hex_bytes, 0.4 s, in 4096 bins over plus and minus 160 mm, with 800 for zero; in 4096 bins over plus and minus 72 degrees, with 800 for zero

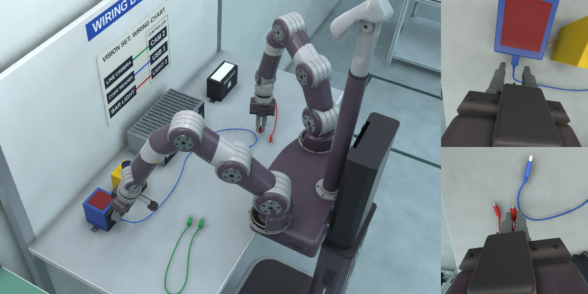R 187 1438 1537, -2 99 -17, -99 0 11, 11. L -296 1409 1087, -28 95 15, 49 0 87, 38. Base. Camera 2312, 1 71 70, 100 -2 0

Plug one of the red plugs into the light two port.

816A9669477B803B11FFF7FC7FA7FF80080080098D800800800
